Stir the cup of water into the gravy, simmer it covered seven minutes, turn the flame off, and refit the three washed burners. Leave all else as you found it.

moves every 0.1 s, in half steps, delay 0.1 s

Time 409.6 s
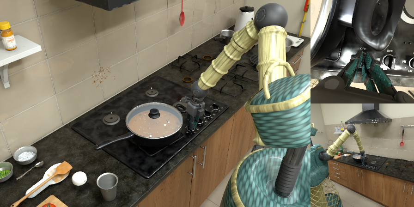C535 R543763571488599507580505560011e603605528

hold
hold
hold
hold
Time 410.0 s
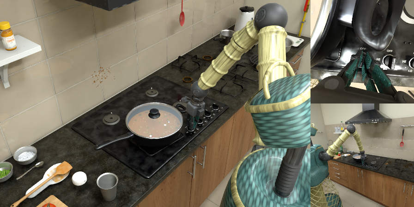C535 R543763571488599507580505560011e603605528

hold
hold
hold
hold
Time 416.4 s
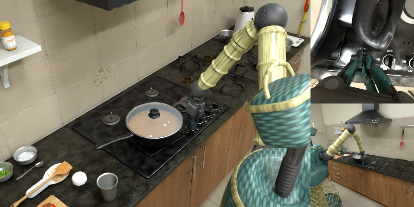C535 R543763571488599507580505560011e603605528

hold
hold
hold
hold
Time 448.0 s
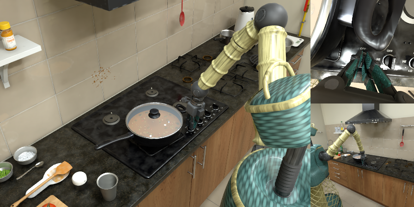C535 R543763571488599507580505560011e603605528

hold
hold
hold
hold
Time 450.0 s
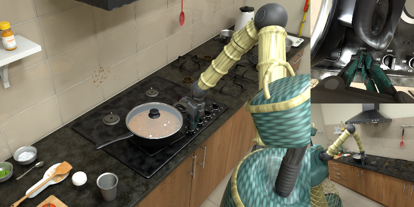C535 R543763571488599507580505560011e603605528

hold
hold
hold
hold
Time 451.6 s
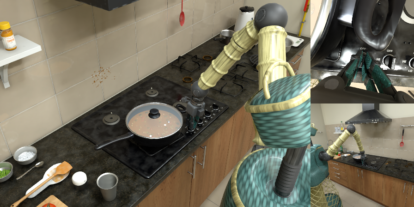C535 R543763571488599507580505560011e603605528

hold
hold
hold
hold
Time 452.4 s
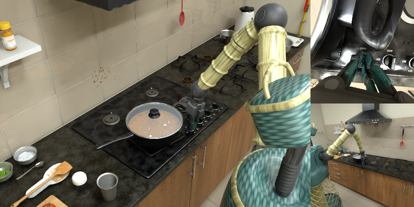C535 R543763571488599507580505560011e603605528

hold
hold
hold
hold
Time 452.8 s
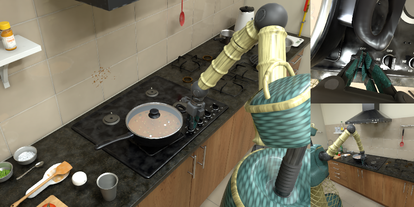C535 R543763571488599507580505560011e603605528

hold
hold
hold
hold
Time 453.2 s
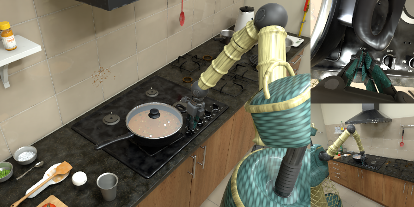C535 R543763571488599507580505560011e603605528

hold
hold
hold
hold
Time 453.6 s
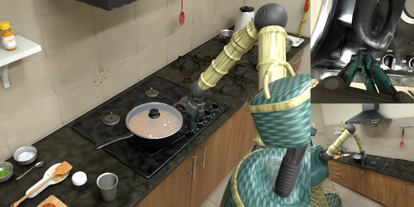C535 R543763571488599507580505560011e603605528

hold
hold
hold
hold
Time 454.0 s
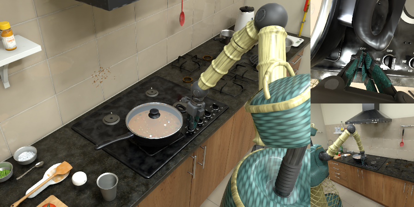C535 R543763571488599507580505560011e603605528

hold
hold
hold
hold
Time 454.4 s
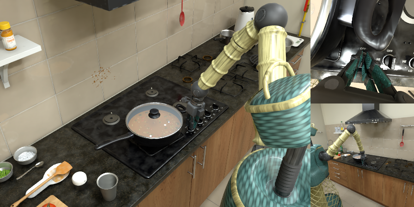C535 R543763571488599507580505560011e603605528

hold
hold
hold
hold
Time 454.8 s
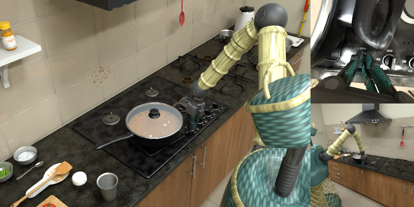C535 R543763571488599507580505560011e603605528

hold
hold
hold
hold
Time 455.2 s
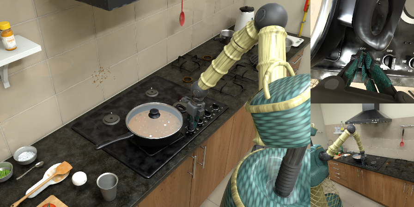C535 R543763571488599507580505560011e603605528

hold
hold
hold
hold
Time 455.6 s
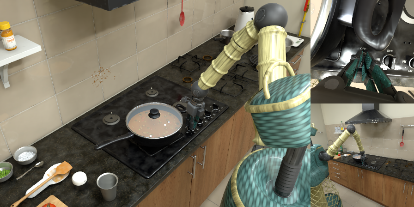C535 R543763571488599507580505560011e603605528

hold
hold
hold
hold
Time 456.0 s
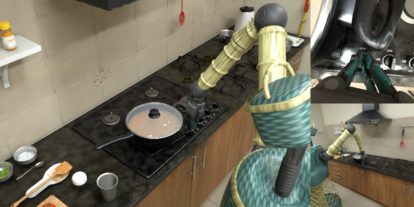C535 R543763571488599507580505560011e603605528

hold
hold
hold
hold
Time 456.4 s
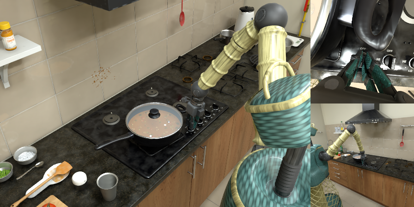C535 R543763571488599507580505560011e603605528

hold
hold
hold
hold
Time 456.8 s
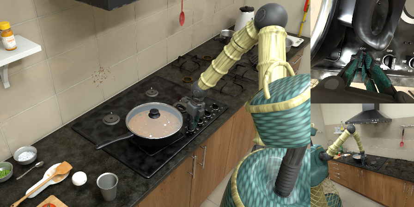C535 R543763571488599507580505560011e603605528

hold
hold
hold
hold
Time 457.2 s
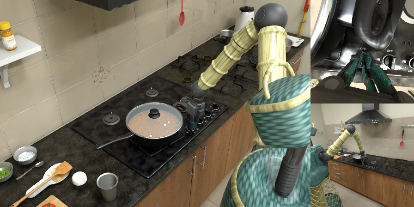C535 R543763571488599507580505560011e603605528

hold
hold
hold
hold
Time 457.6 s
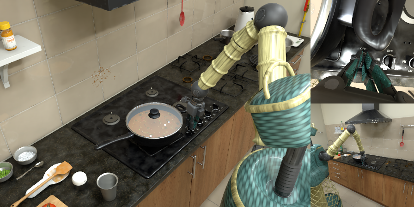C535 R543763571488599507580505560011e603605528

hold
hold
hold
hold
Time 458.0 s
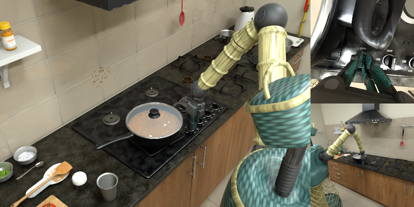C535 R543763571488599507580505560011e603605528

hold
hold
hold
hold
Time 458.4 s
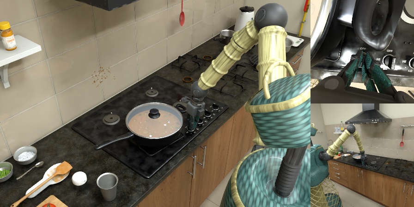C535 R543763571488599507580505560011e603605528

hold
hold
hold
hold
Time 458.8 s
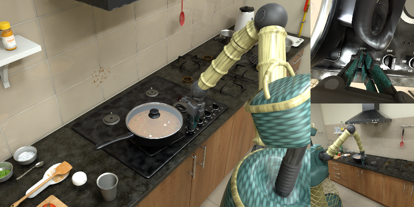C535 R543763571488599507580505560011e603605528

hold
hold
hold
hold
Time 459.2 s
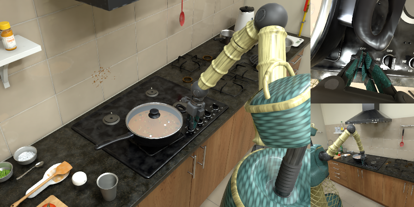C535 R543763571488599507580505560011e603605528

hold
hold
hold
hold
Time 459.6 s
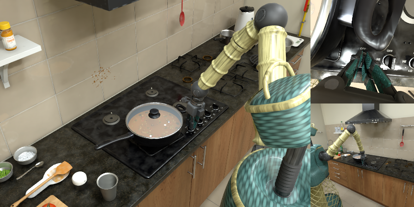C535 R543763571488599507580505560011e603605528

hold
hold
hold
hold
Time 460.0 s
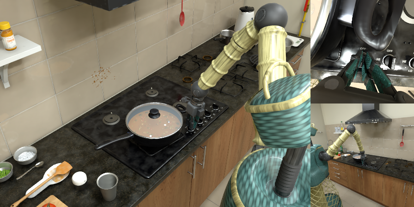C535 R543763571488599507580505560011e603605528

hold
hold
hold
hold
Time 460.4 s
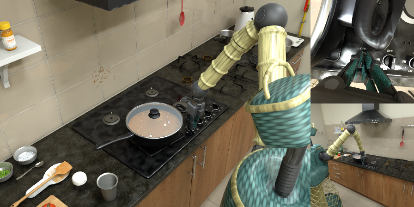C535 R543763571488599507580505560011e603605528

hold
hold
hold
hold
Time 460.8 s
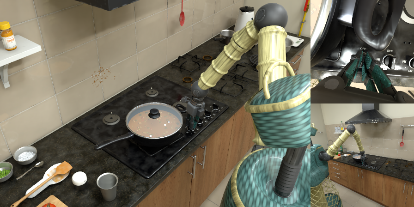C535 R543763571488599507580505560011e603605528

hold
hold
hold
hold
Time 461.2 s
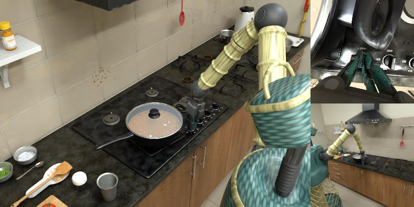C535 R543763571488599507580505560011e603605528

hold
hold
hold
hold
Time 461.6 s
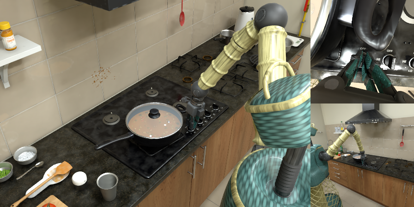C535 R543763571488599507580505560011e603605528

hold
hold
hold
hold
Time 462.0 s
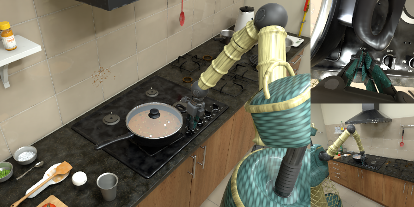C535 R543763571488599507580505560011e603605528

hold
hold
hold
hold
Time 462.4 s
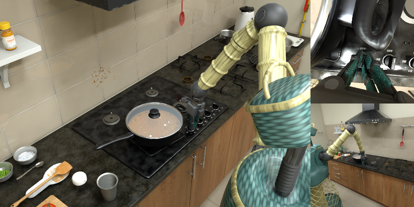C535 R543763571488599507580505560011e603605528

hold
hold
hold
hold
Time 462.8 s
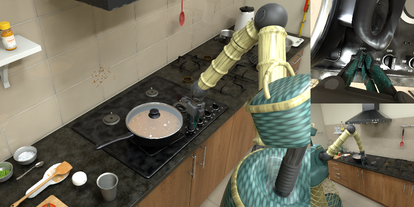C535 R543763571488599507580505560011e603605528

hold
hold
hold
hold
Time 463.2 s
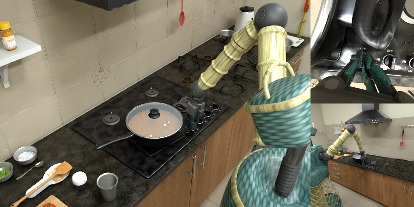C535 R543763571488599507580505560011e603605528

hold
hold
hold
hold
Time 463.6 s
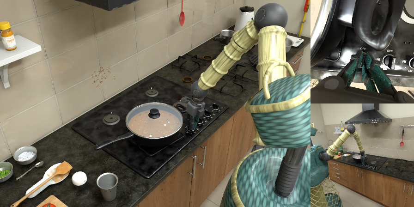C535 R543763571488599507580505560011e603605528

hold
hold
hold
hold
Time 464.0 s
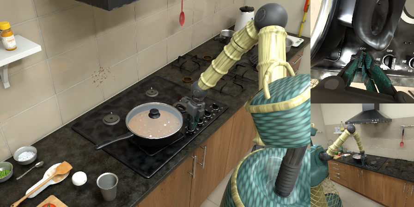C535 R543763571488599507580505560011e603605528

hold
hold
hold
hold
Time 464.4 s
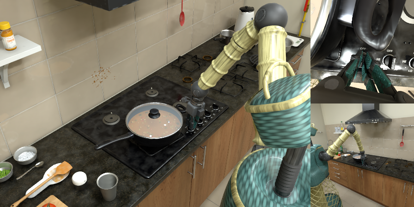C535 R543763571488599507580505560011e603605528

hold
hold
hold
hold
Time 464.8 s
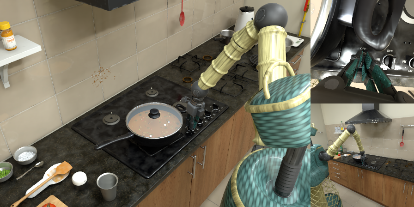C535 R543763571488599507580505560011e603605528

hold
hold
hold
hold
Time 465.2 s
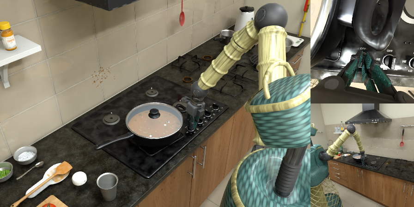C535 R543763571488599507580505560011e603605528

hold
hold
hold
hold
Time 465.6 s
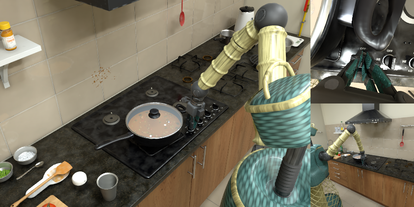C535 R543763571488599507580505560011e603605528

hold
hold
hold
hold
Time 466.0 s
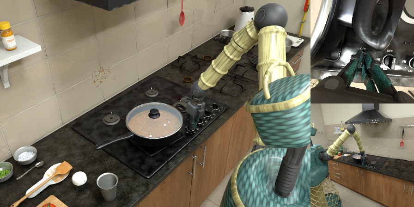C535 R543763571488599507580505560011e603605528

hold
hold
hold
hold
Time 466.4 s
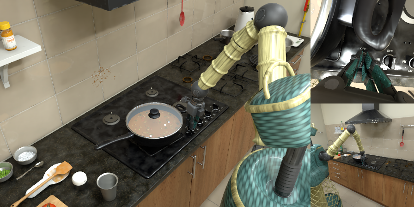C535 R543763571488599507580505560011e603605528

hold
hold
hold
hold
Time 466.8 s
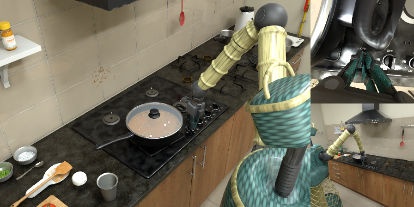C535 R543763571488599507580505560011e603605528

hold
hold
hold
hold
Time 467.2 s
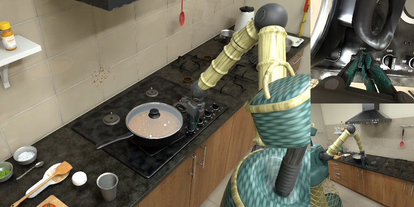C535 R543763571488599507580505560011e603605528

hold
hold
hold
hold
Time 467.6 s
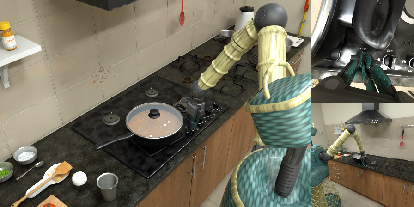C535 R543763571488599507580505560011e603605528

hold
hold
hold
hold
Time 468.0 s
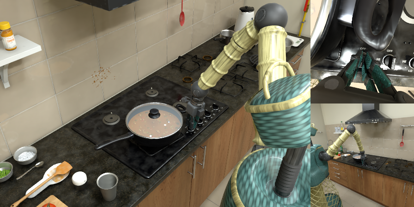C535 R543763571488599507580505560011e603605528

hold
hold
hold
hold
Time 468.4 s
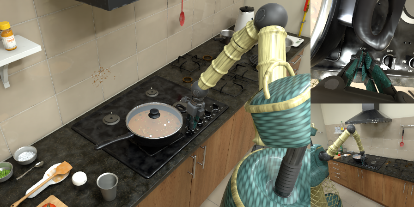C535 R543763571488599507580505560011e603605528

hold
hold
hold
hold
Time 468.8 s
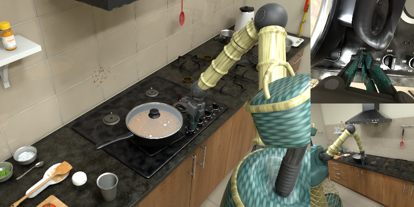C535 R543763571488599507580505560011e603605528

hold
hold
hold
hold
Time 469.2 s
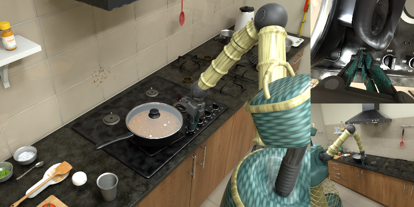C535 R543763571488599507580505560011e603605528

hold
hold
hold
hold
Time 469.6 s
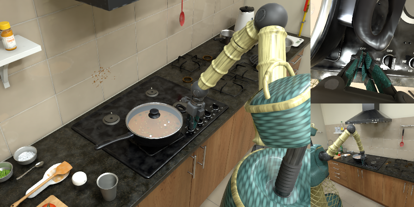C535 R543763571488599507580505560011e603605528

hold
hold
hold
hold
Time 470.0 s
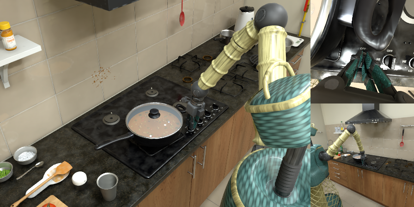C535 R543763571488599507580505560011e603605528

hold
hold
hold
hold
